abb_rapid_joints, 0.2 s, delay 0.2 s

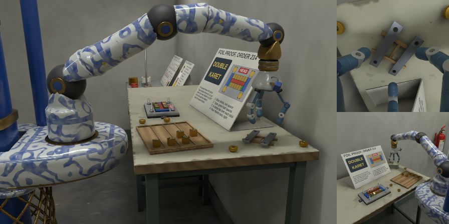R joints 19 55 31 54 -25 78 -136, 662 -56 82, -2 0 -100, -79 61 1, 77, tips 0 -47 147, 41 23 147, -40 23 147. Torso joints 507. Base. Camera 236 -938 359, 13 96 -26, 99 -14 -2
MoveAbsJ [18.9,54.7,30.9,54.1,-25.4,77.8,-136.2], vmax, fine, tool0;
g_MoveTo 77.2;
Set_thumb [0.0,-46.7,146.6];
Set_index [40.7,23.3,146.5];
Set_middle [-40.0,23.0,146.8];
Set_torso [506.8];
Set_base [0.0,0.0,0.0];

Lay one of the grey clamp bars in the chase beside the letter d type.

MoveAbsJ [17.3,60.8,29.4,48.9,-26.3,75.7,-135.6], vmax, fine, tool0;
g_MoveTo 77.9;
Set_thumb [0.0,-46.8,146.6];
Set_index [40.5,23.1,146.5];
Set_middle [-40.3,23.1,146.9];
Set_base [0.0,-0.2,0.0];
